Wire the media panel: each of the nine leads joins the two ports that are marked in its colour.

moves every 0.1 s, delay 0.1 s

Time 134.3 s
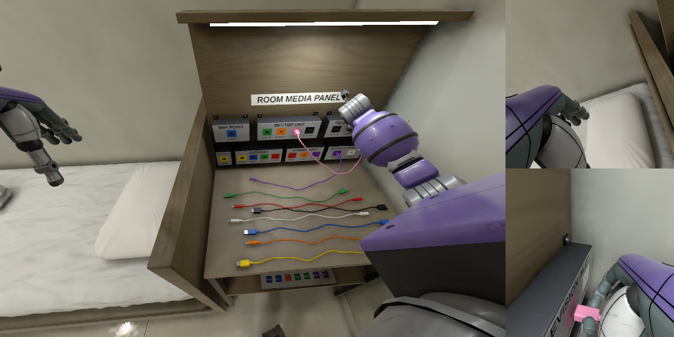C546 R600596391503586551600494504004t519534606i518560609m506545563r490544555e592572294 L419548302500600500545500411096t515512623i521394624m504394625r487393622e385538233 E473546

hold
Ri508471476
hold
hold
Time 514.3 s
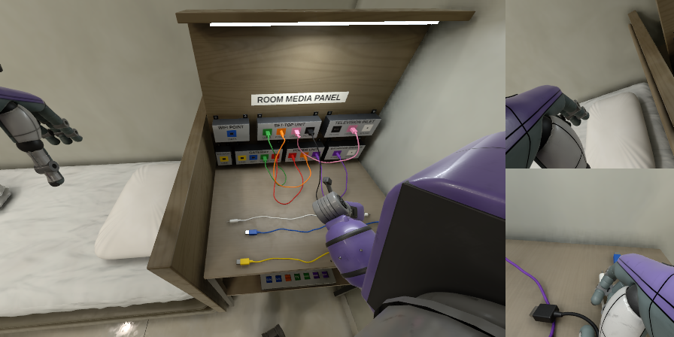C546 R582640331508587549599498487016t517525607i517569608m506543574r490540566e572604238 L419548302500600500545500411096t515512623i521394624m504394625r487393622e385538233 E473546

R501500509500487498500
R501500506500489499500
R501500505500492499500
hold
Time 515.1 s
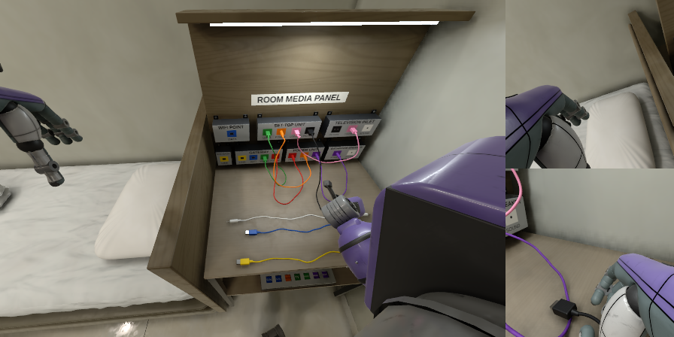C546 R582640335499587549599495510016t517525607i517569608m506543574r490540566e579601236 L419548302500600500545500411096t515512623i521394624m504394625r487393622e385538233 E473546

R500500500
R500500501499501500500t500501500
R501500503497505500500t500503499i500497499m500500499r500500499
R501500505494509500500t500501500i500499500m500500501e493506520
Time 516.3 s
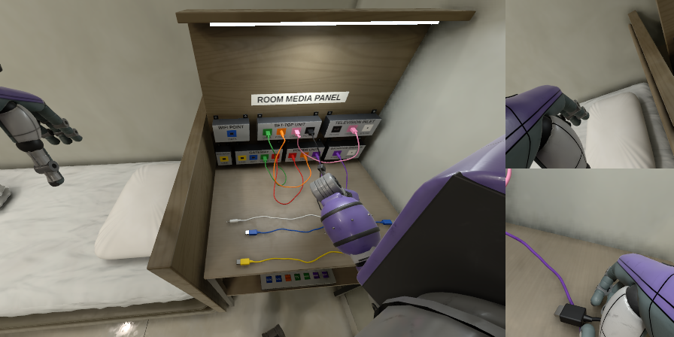C546 R583643340509594533599495486014t517526606i518568607m506543574r490540566e571605254 L419548302500600500545500411096t515512623i521394624m504394625r487393622e385538233 E473546

hold
hold
hold
R501502501
R501503501
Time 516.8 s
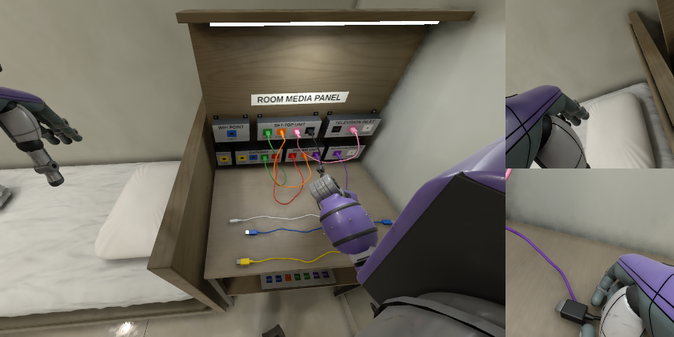C546 R583644340509594533599495487014t517526606i518568607m506543574r490540566e570605254 L419548302500600500545500411096t515512623i521394624m504394625r487393622e385538233 E473546

R500503501r500500501
hold
hold
hold
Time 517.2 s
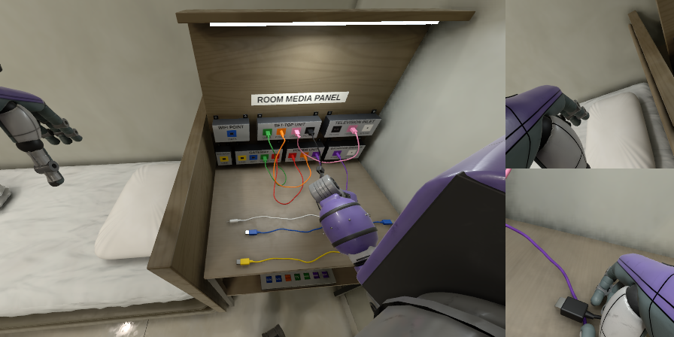C546 R583645341509594533599495487014t517526606i518568607m506543574r490540566e570605254 L419548302500600500545500411096t515512623i521394624m504394625r487393622e385538233 E473546

R500500500497501501500
R500499500494501502500
R500499501490501502500t500500501
R501499501488501502500
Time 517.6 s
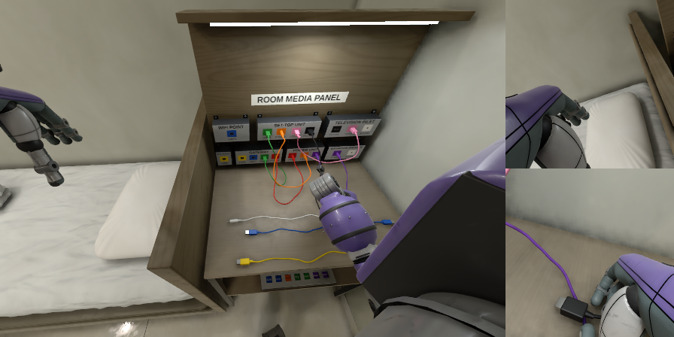C546 R583645340508595529599496486014t517526606i518568607m506543574r490540566e570605256 L419548302500600500545500411096t515512623i521394624m504394625r487393622e385538233 E473546

R500499501488501502500
R500499500489501502500
R500499500491501502500
R500499500493501502500
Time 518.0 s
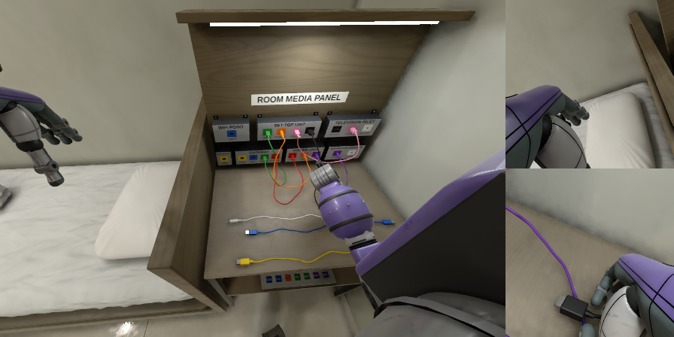C546 R583645340506599513599496485014t517526607i518568607m506543574r490540566e569604263 L419548302500600500545500411096t515512623i521394624m504394625r487393622e385538233 E473546

R500500500496500501500
R500500500498500500500
hold
hold
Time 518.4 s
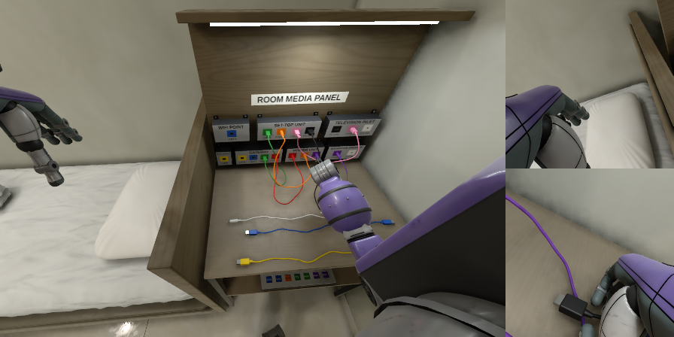C546 R583644340504600506599497485014t517526607i518568607m506543574r490540566e569603266 L419548302500600500545500411096t515512623i521394624m504394625r487393622e385538233 E473546

R501500501
R501501502
hold
hold
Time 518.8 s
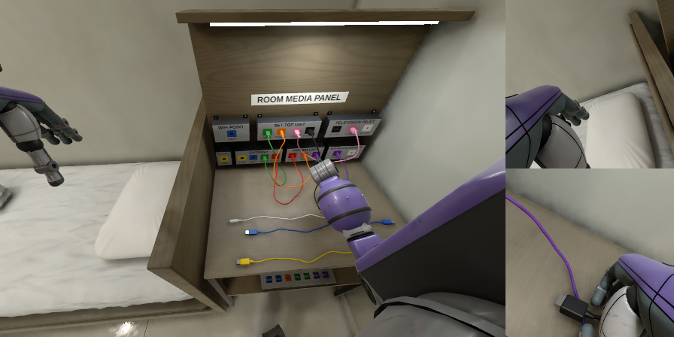C546 R583645340504600506599497485014t517526607i518568607m506543574r490540566e569603266 L419548302500600500545500411096t515512623i521394624m504394625r487393622e385538233 E473546

Rt500500499
hold
Rt500503499i500498500
Rt500505500i500495500
hold
Ri500495500
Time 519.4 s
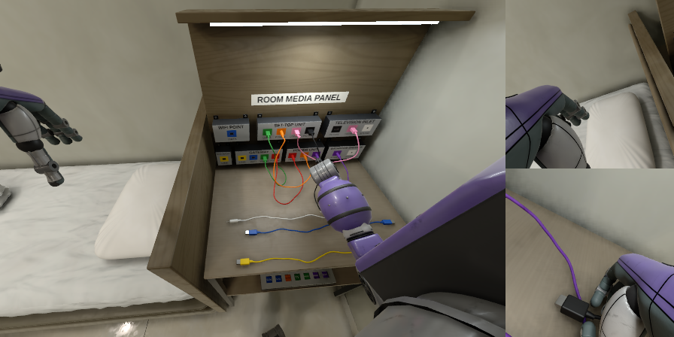C546 R583645340504600506599497485010t517530606i518565608m506543574r490540566e569603266 L419548302500600500545500411096t515512623i521394624m504394625r487393622e385538233 E473546

Ri500495500
Rt500501500
Rt501502500i501495500
Rt501503500i501495500
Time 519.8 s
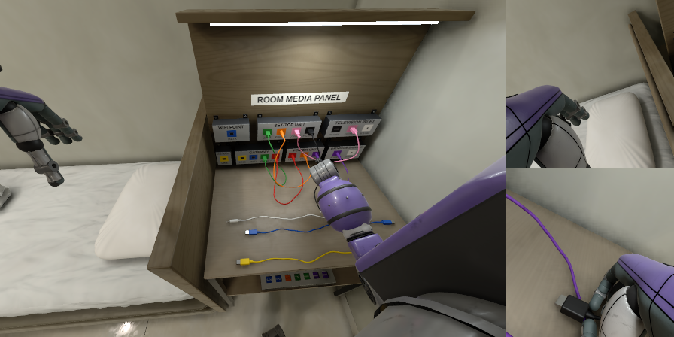C546 R583645340504600506599497485004t517532606i518560608m506543574r490540566e569603266 L419548302500600500545500411096t515512623i521394624m504394625r487393622e385538233 E473546

Rt500503500i500495500
Rt500503500i501495500
Rt500503500i501495500
Rt500503500i501495499
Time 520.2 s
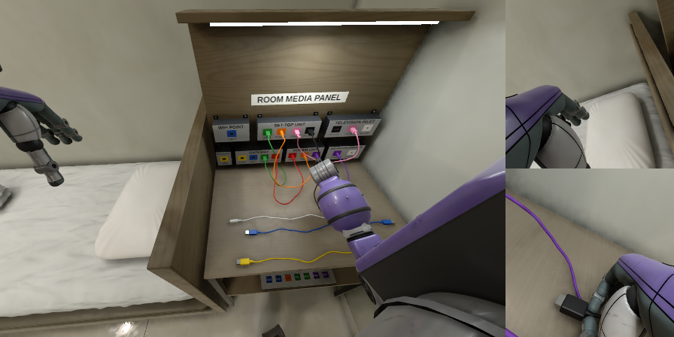C546 R583645340504600506599497485000t518535607i519555608m506543574r490540566e569603266 L419548302500600500545500411096t515512623i521394624m504394625r487393622e385538233 E473546

Rt500501499i500498499r500500499
Rt501506497i501494496m500500498r500501498
Rt501510494i502490493m500500497r500500497
Rt501511494i502489493r500500497
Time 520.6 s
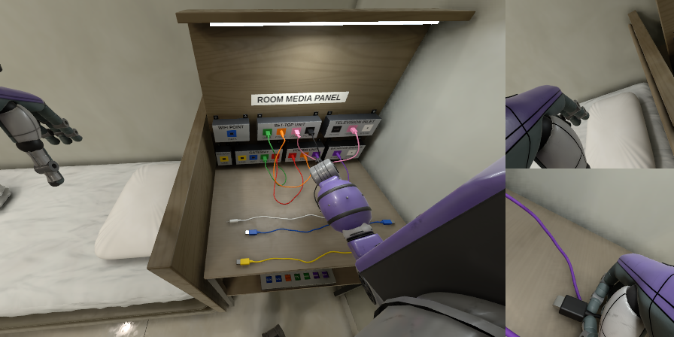C546 R583645340504600506599497485000t518536606i520553608m506543573r490540565e569603266 L419548302500600500545500411096t515512623i521394624m504394625r487393622e385538233 E473546

Rm500500497r500500497
Rm500500497r500500497
Rt501511495m500500497r500500497
Ri502489494m500500497r500500497
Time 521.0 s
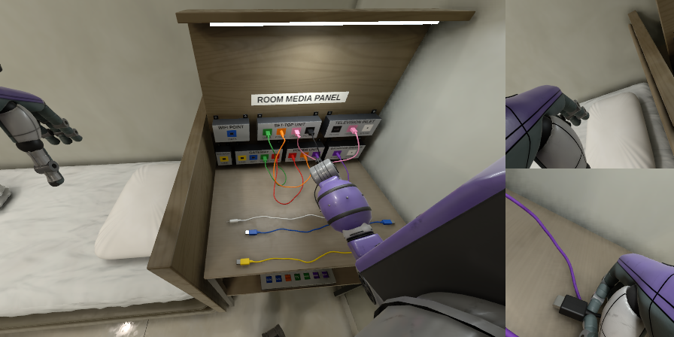C546 R583645340504600506599497485000t518537606i519552607m506543569r490540561e569603266 L419548302500600500545500411096t515512623i521394624m504394625r487393622e385538233 E473546

Rt501511494m500500497r500501497
hold
Rt501507496i501494495m500500501r500500501
Rt500499500i499504499m500500505r500499505
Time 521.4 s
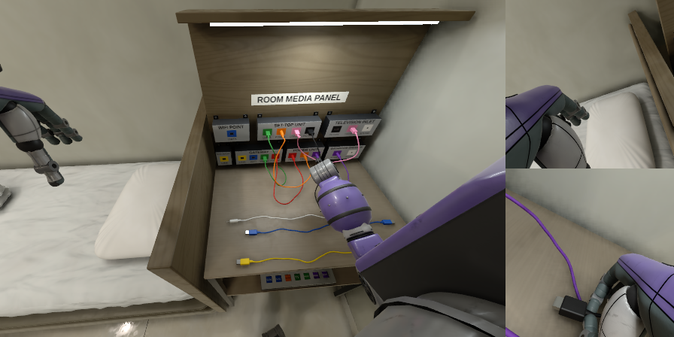C546 R583645340504600506599497485000t518537606i520552608m506543566r490541558e569603266 L419548302500600500545500411096t515512623i521394624m504394625r487393622e385538233 E473546

Rt500495501i499510500m500500506r500498506
Rt500493501i499511500m500500505r500500506
Ri499509500
Rt500497500i499503500m500500502
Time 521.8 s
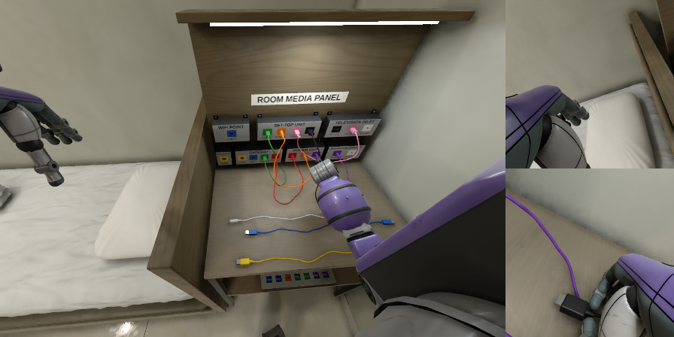C546 R583645340504600506599497485007t518531606i518563607m506543573r490540565e569603266 L419548302500600500545500411096t515512623i521394624m504394625r487393622e385538233 E473546

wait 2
Ri500499500
R500499501t500501500
R500498501
hold
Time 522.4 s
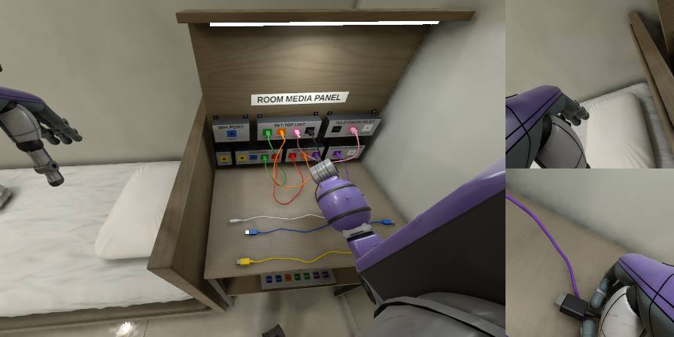C546 R583645340504600506599497485008t518530606i518564608m506543574r490540566e569603267 L419548302500600500545500411096t515512623i521394624m504394625r487393622e385538233 E473546

R500499500
hold
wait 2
Rt500504500i501495500
hold
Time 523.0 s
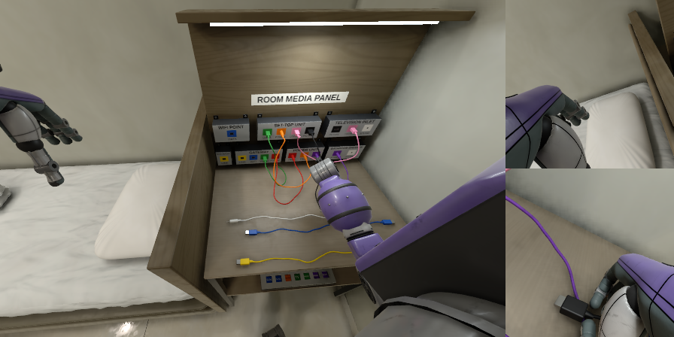C546 R583644340504600506599497485006t518532606i518563608m506543574r490540566e569603267 L419548302500600500545500411096t515512623i521394624m504394625r487393622e385538233 E473546

Ri501495500
Rt500502500i500495500
Ri500495500
Rt500502500i500495500
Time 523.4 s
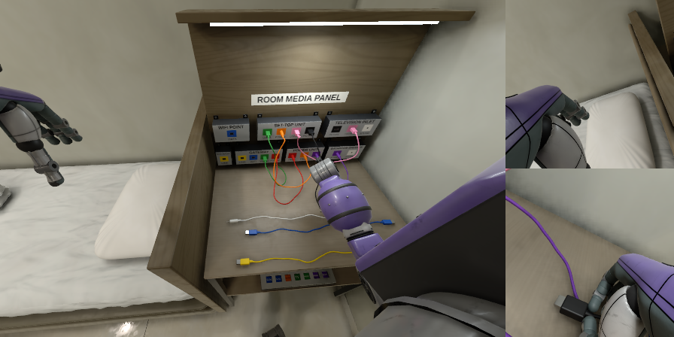C546 R583644340504600506599497485000t518535606i519556608m506543574r490540566e569603267 L419548302500600500545500411096t515512623i521394624m504394625r487393622e385538233 E473546

Rt500502500i501495500
Rt500499499i500499499
Rt500504497i501495497m500500499r500500499
Rt501509495i502491494m500500497r500500497
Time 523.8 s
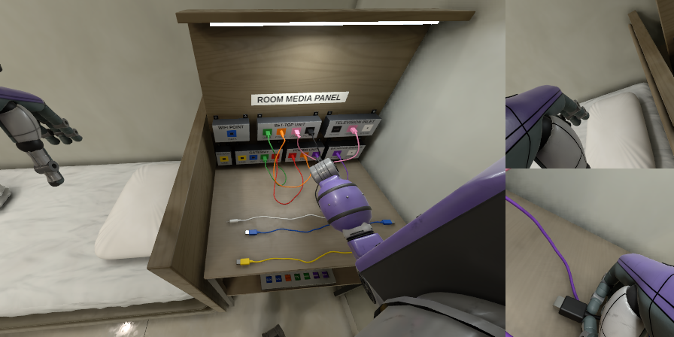C546 R583644340504600506599497485000t518535606i519554608m506543574r490540566e569603267 L419548302500600500545500411096t515512623i521394624m504394625r487393622e385538233 E473546

Rt501512495i502489494
Rm500500497r500500497
Rt501510495m500500497r500500497
Rt502510495i501490494m500500497
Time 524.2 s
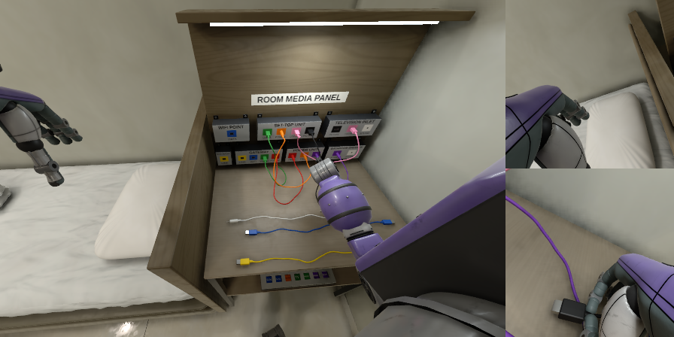C546 R583644340504600506599497485000t517537606i520552608m506543570r490540562e569603267 L419548302500600500545500411096t515512623i521394624m504394625r487393622e385538233 E473546

Rt502511494m500500497r500500497
Rm500500497r500501497
hold
R500495500m500500497r500501497e505498501
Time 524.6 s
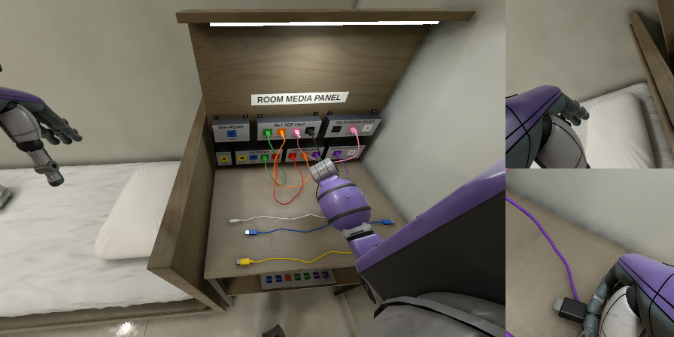C546 R583644340504600506599497485000t517537606i519552608m506543566r490541558e569603267 L419548302500600500545500411096t515512623i521394624m504394625r487393622e385538233 E473546

R502486501
R508484506502499499500
R516491513504497499500t502510495m500501498r500501499
R520494519507495498500
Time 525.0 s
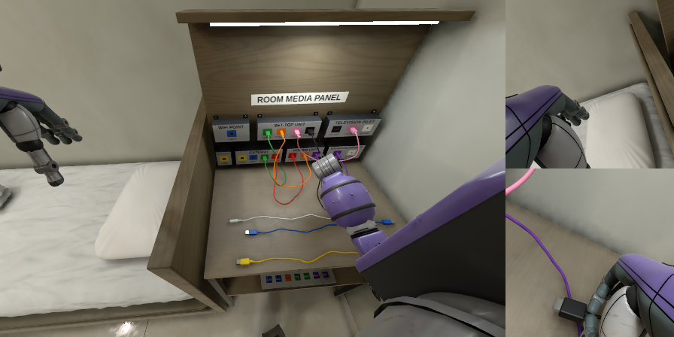C546 R587639343505599509599496487000t517537606i519552608m506543564r490542556e572601268 L419548302500600500545500411096t515512623i521394624m504394625r487393622e385538233 E473546

R519488521511492497500
R515478522514490496500
R510473519515489495500
R504468519516490495500e515494492
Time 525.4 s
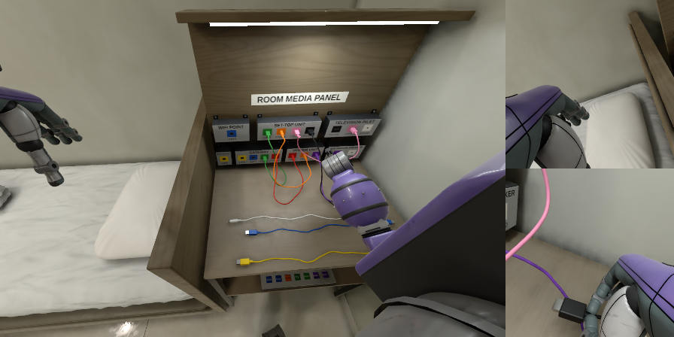C546 R593632352508596527600492499000t517537606i519552608m506544563r490543556e577599266 L419548302500600500545500411096t515512623i521394624m504394625r487393622e385538233 E473546

R500465520515490495500
R496459524512492496500
R493456527505498497500
R489455530497503500500
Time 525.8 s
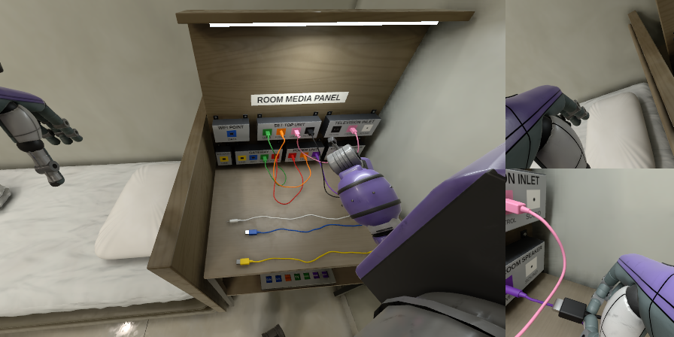C546 R592618361509590542599486507000t517537606i519552608m506544563r490543556e581598266 L419548302500600500545500411096t515512623i521394624m504394625r487393622e385538233 E473546

R487457533491507501500e486478562
R486462533489508502500e482472562
R488469531490508502500
R491479526493506502500
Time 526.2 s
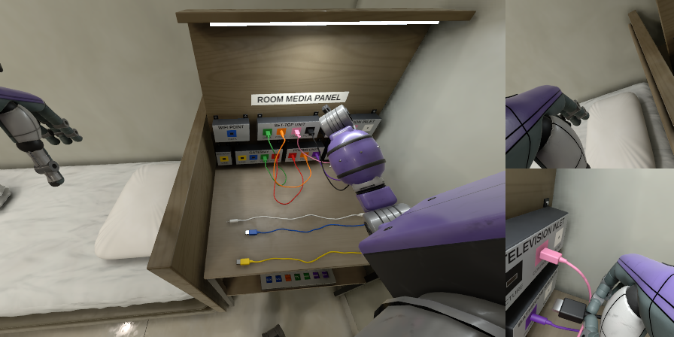C546 R587602373512594531599488499000t517537606i519552608m506544563r490543556e576590288 L419548302500600500545500411096t515512623i521394624m504394625r487393622e385538233 E473546

R494489521
R497495514
hold
R500500502
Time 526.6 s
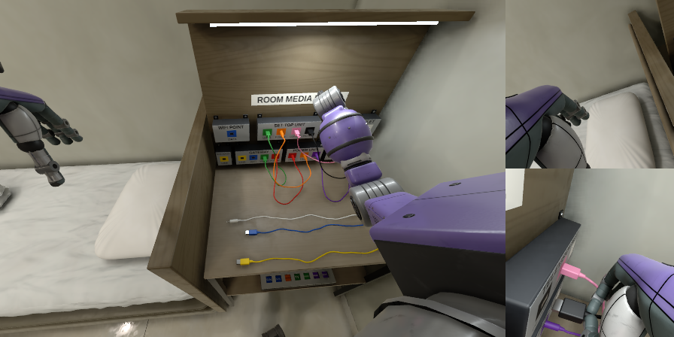C546 R585597381512596526599489496000t517537606i519552608m506544563r490543556e569582300 L419548302500600500545500411096t515512623i521394624m504394625r487393622e385538233 E473546

hold
hold
hold
hold
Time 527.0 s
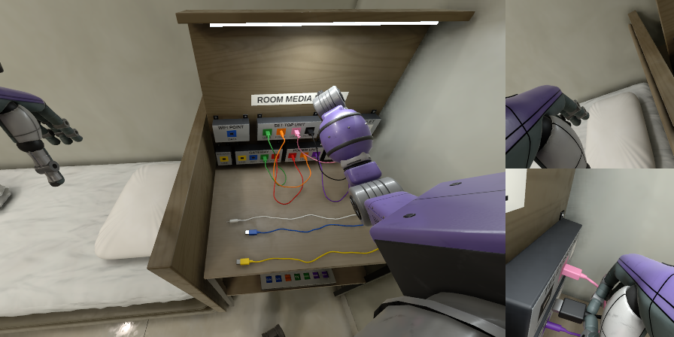C546 R585597381512596526599489496000t517537606i519552608m506544563r490543556e569582301 L419548302500600500545500411096t515512623i521394624m504394625r487393622e385538233 E473546

hold
hold
hold
hold
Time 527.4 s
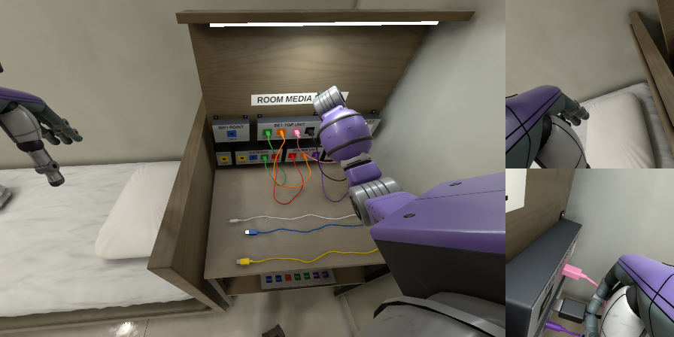C546 R585597381512596526599489496000t517537606i519552608m506544563r490543556e569582301 L419548302500600500545500411096t515512623i521394624m504394625r487393622e385538233 E473546

hold
hold
R500500502500501503500
R499499504500501505500
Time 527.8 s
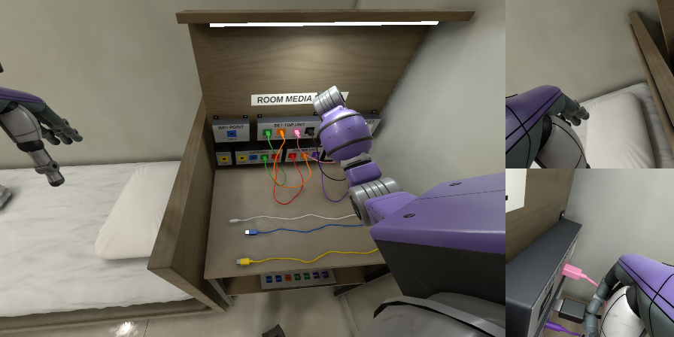C546 R585597381511596526599489496000t517537606i519552608m506544563r490543556e569582301 L419548302500600500545500411096t515512623i521394624m504394625r487393622e385538233 E473546

R499499505
R500500504
R500500504
R500500504
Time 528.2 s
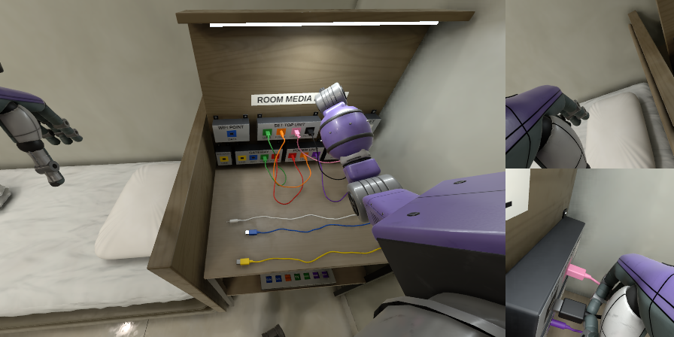C546 R585597383507596526600494495000t517537606i519552608m506544563r490543556e568581302 L419548302500600500545500411096t515512623i521394624m504394625r487393622e385538233 E473546

R499500504
R499500504
hold
hold
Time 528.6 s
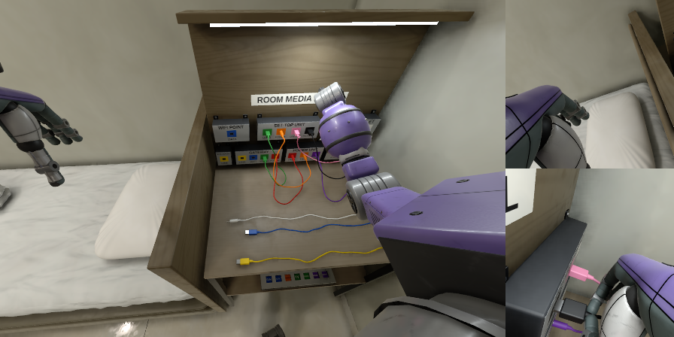C546 R585597384508596526600493495000t517537606i519552608m506544563r490543556e567580303 L419548302500600500545500411096t515512623i521394624m504394625r487393622e385538233 E473546

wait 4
R500500503
hold
R499500504
hold
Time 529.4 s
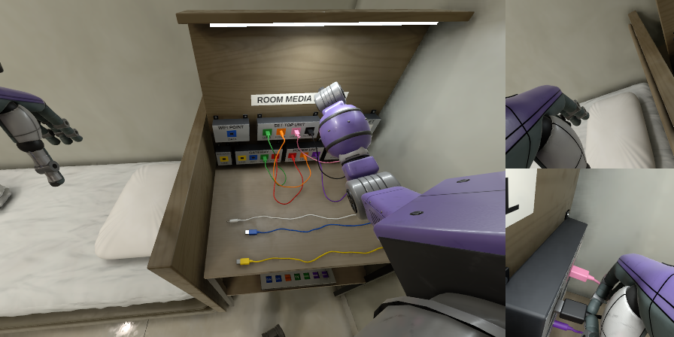C546 R585597384508596526600493495000t516537606i519552608m506544563r490543556e567580303 L419548302500600500545500411096t515512623i521394624m504394625r487393622e385538233 E473546

hold
hold
R499501503500500503500
R498501504500500505500
R499501504500500499500
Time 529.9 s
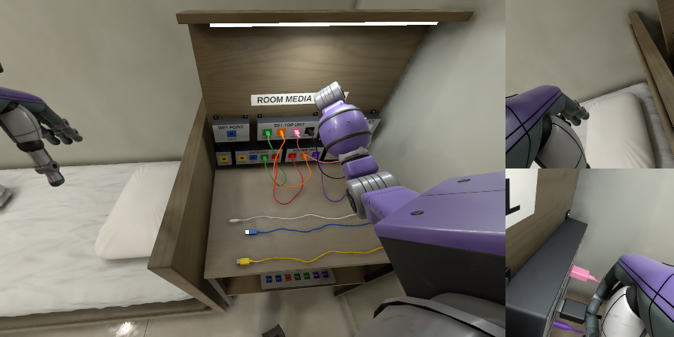C546 R585597385507596526600495495000t516537606i519553608m506544563r490543556e567580304 L419548302500600500545500411096t515512623i521394624m504394625r487393622e385538233 E473546

R501500505501500492500
R499500504501499492500
R497500504501499497500
R499501505500500505500
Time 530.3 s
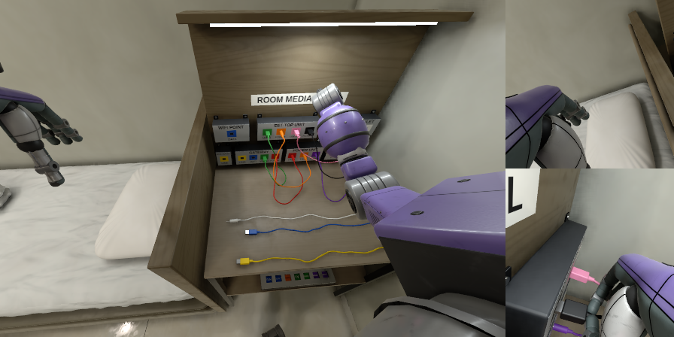C546 R585597385512595527599489495000t516538606i519553608m506544563r490543556e567580304 L419548302500600500545500411096t515512623i521394624m504394625r487393622e385538233 E473546

R502501505499500510500
R501500505499500506500
R498500504500499498500
hold
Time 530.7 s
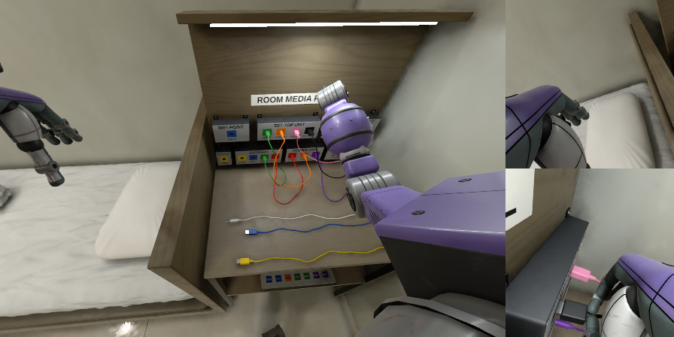C546 R585597385504596526600497494000t516538606i519553608m506544563r490543556e567580304 L419548302500600500545500411096t515512623i521394624m504394625r487393622e385538233 E473546

hold
R499500504500500500500
hold
hold
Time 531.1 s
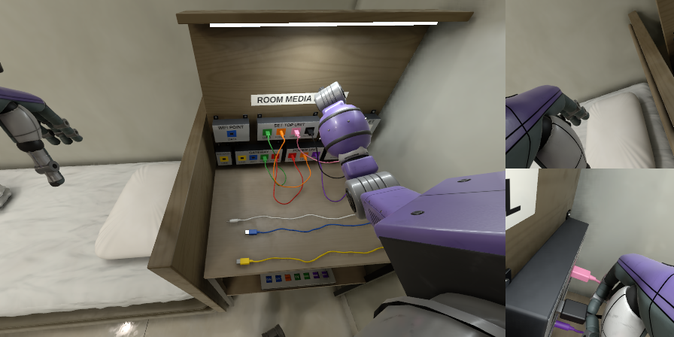C546 R585597385507596527600494495000t516538606i519553608m506544563r490543556e567580304 L419548302500600500545500411096t515512623i521394624m504394625r487393622e385538233 E473546

R498500505500500502500t503512494i502488493m500501500
R497500505500500503500t504513493i503487492
R498500506500499499500
R499500507500499494500
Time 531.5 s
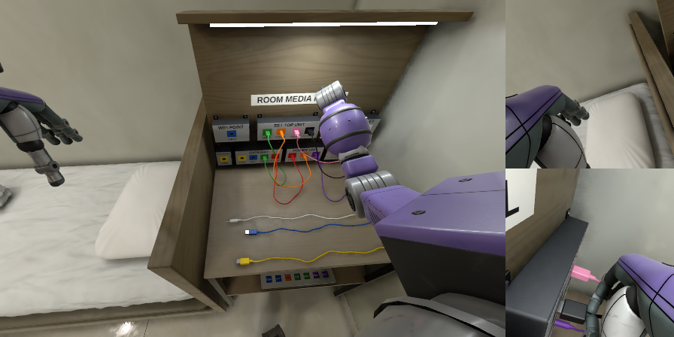C546 R584597385505596526600496494000t516538606i519553608m506545563r490543556e566580304 L419548302500600500545500411096t515512623i521394624m504394625r487393622e385538233 E473546

R499500507
R497500507
R498500508501500502500
R499500508500500505500
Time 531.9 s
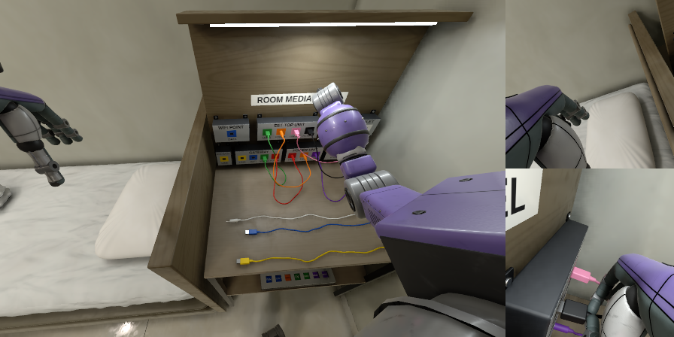C546 R585597386510596526599491495000t516538606i519553608m506545563r490543556e566580305 L419548302500600500545500411096t515512623i521394624m504394625r487393622e385538233 E473546

R499500508500499503500
hold
R497500507501499499500
hold
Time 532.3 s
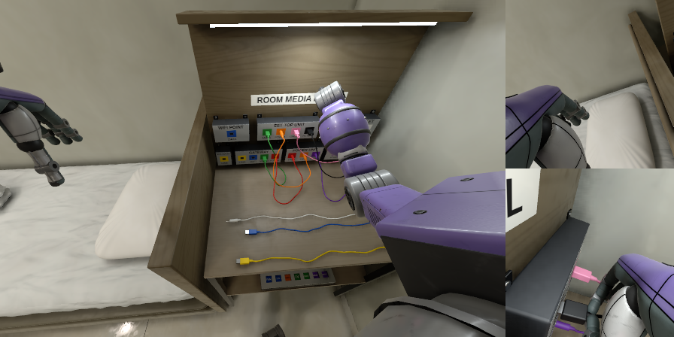C546 R585598386507596526600495495000t515538606i519553608m506545563r490543556e566579305 L419548302500600501545500411096t515512623i521394624m504394625r487393622e385538233 E473546

hold
hold
R496500508500499501500
R495499508
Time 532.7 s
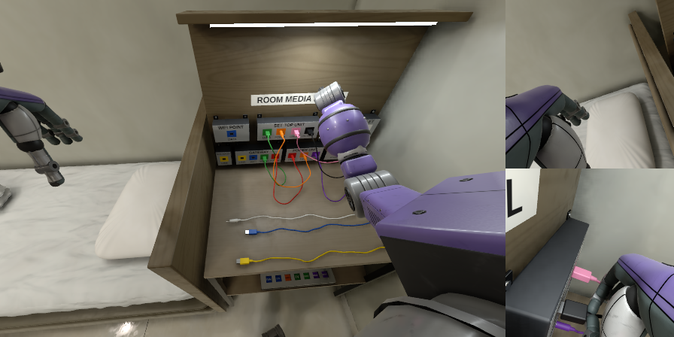C546 R585598386507596527600494494000t515538606i519553608m506545563r490543556e566580305 L419548302500600500545500411096t515512623i521394624m504394625r487393622e385538233 E473546

R495499509500499500500
R495499510500499497500
R495500510501499497500
R496500507
